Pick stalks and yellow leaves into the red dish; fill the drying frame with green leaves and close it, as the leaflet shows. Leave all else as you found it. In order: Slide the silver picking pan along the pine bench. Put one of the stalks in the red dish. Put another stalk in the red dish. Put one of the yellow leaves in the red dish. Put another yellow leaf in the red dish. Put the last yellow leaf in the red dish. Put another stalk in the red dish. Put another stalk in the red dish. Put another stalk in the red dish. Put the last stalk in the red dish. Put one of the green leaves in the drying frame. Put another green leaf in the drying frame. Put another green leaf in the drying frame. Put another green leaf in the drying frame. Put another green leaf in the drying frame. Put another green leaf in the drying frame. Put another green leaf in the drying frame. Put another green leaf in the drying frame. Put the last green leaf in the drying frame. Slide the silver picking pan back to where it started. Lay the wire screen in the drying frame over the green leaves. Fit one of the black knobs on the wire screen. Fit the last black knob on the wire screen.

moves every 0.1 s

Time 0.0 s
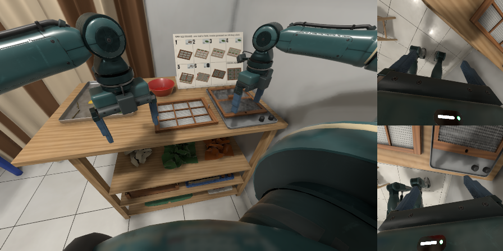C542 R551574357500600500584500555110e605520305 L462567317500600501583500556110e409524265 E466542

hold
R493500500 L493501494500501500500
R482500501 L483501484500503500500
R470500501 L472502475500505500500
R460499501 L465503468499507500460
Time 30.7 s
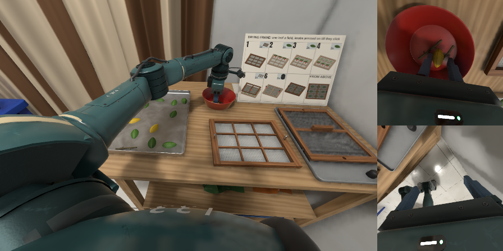C545 R626573263500600500585500447110e616501190 L531599389502600505477505403036e473545337 E532544

L499486499500499500500
L496473498499497500500
L485467491499492499500e475484507
L472471483499486499504
L461481477499482500500
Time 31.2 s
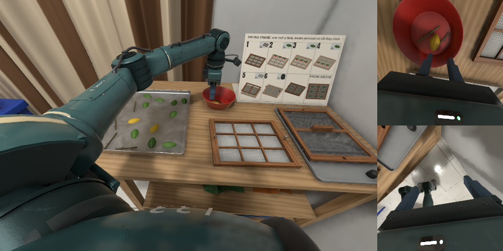C545 R626573263500600500585500447110e616501190 L522585384503600505493505400040e462540339 E532544

L456491473498480500500
L454497472497478500500
L453500472497476500500
L454501472498475500500e449502490
L455501471498474501500e452500487
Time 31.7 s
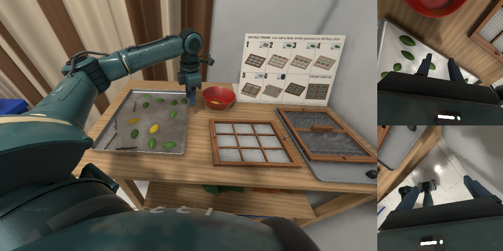C545 R626573263500600500585500447110e616501190 L498584369502600503535502406040e432542337 E532544

L454500472498474501500e452500483
L454501472497475500500e454500480
L455501472498476500500e456499477
L455503472498478501500e455497473
L456507473498480501500
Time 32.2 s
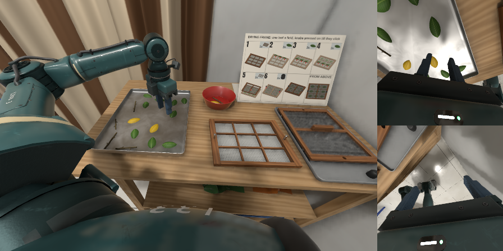C545 R626573263500600500585500447110e616501190 L474584355500600501571501430040e408541326 E532544

L460512475498483500500
L471518482499488500500
L483521490499492501500
L493515496
hold
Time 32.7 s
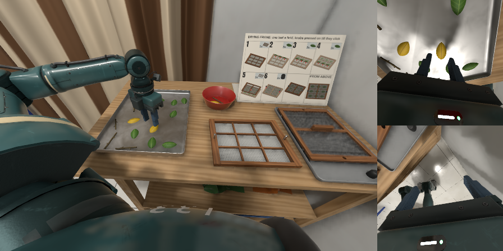C545 R626573263500600500585500447110e616501190 L463592348500600500582500443040e395541315 E532544

hold
hold
L503512502500504500500
L504523504501507500500
L503521503
L501512501
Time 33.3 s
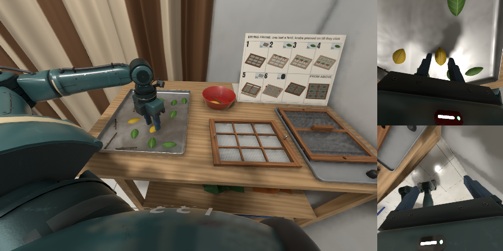C545 R626573263500600500585500447110e616501190 L464599349499600501578501438040e396542316 E532544

L500507500
L500505500
hold
hold
L500502500499500500500
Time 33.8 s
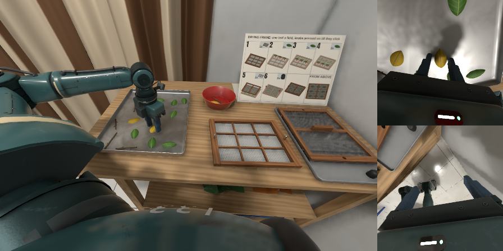C545 R626573263500600500585500447110e616501190 L464601349500600501578501438040e396543316 E532544

L500502500499500500488
hold
hold
hold
L500502499499500500497
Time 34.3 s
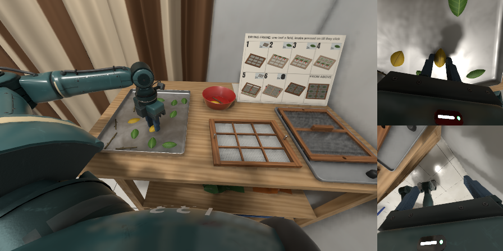C545 R626573263500600500585500447110e616501190 L464601350500600500578500438029e396543316 E532544

hold
L500502499500501500496
L500499499500501500509
L500497499499500500490
L500497499
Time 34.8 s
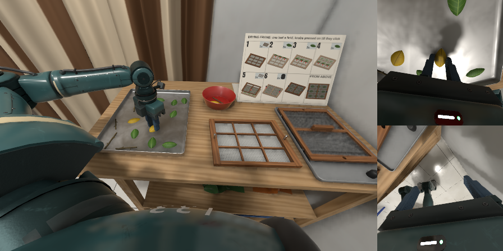C545 R626573263500600500585500447110e616501190 L464600349500600500578500437025e396543316 E532544

hold
L500502500500500500509
L500501501
hold
hold
hold
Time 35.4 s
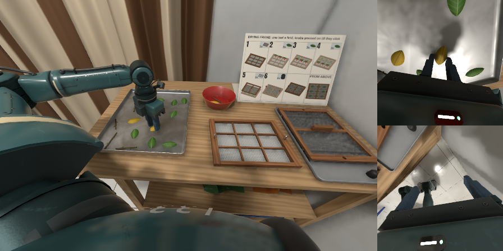C545 R626573263500600500585500447110e616501190 L464600349501600499578499437028e396543316 E532544

L501500502501484501512
L502501503501471501500
L502504502500479501500
L501505501500493500500
L500504500
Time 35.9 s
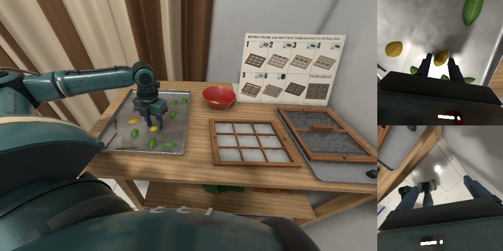C545 R626573263500600500585500447110e616501190 L465601350500600500592500461040e397543317 E532544

hold
hold
L500502500499500500488
hold
hold
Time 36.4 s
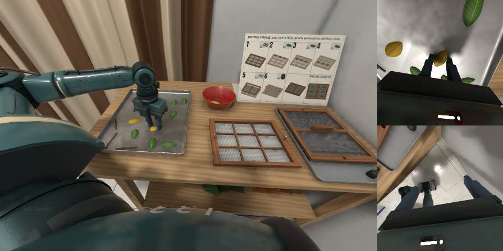C545 R626573263500600500585500447110e616501190 L465601350500600500592500462030e397543317 E532544

hold
L500502500500500500497
L500499500
L499497499
L499497499
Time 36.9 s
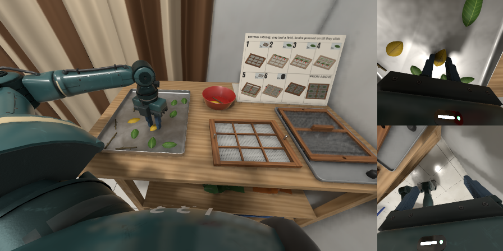C545 R626573263500600500585500447110e616501190 L465600350500600500592500462027e397543317 E532544

hold
hold
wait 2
L499501498500506500513
L498503497500511500500
L498502498500508500500
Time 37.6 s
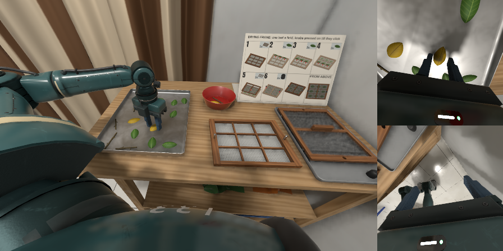C545 R626573263500600500585500447110e616501190 L464600350500600500589500454040e397543316 E532544

hold
hold
L501500500500500500487
hold
L500500500
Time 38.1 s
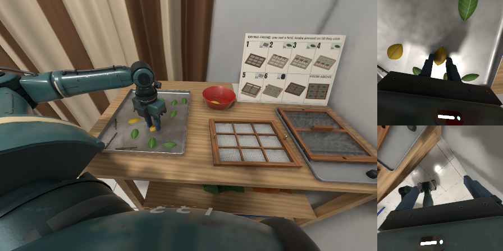C545 R626573263500600500585500447110e616501190 L464601349500600500588500452027e397543316 E532544

hold
hold
hold
L500498500500500500513
L500496500
L500496500
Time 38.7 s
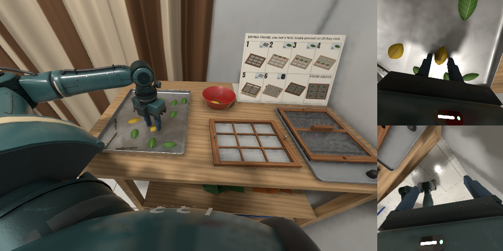C545 R626573263500600500585500447110e616501190 L464600349500600500588500452040e397543316 E532544

hold
hold
hold
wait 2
L501502502500513500500
L502504504500523499500
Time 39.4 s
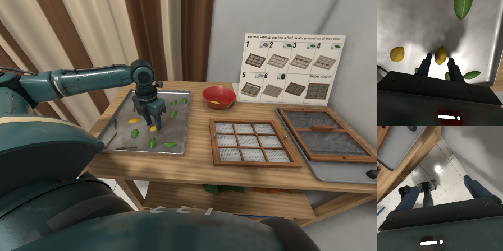C545 R626573263500600500585500447110e616501190 L464600350500600500584500446040e397543316 E532544

L502506504500518499500
L501506502
L500504500
hold
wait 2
L500503500500500501488
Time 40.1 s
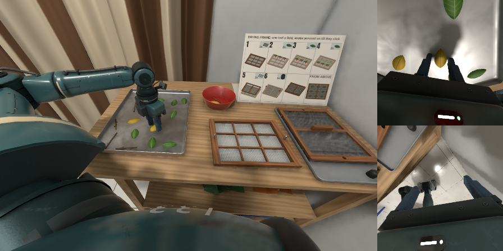C545 R626573263500600500585500447110e616501190 L465601351500600501574500433040e397543317 E532544

hold
hold
L499503500
L499502500
L499500500
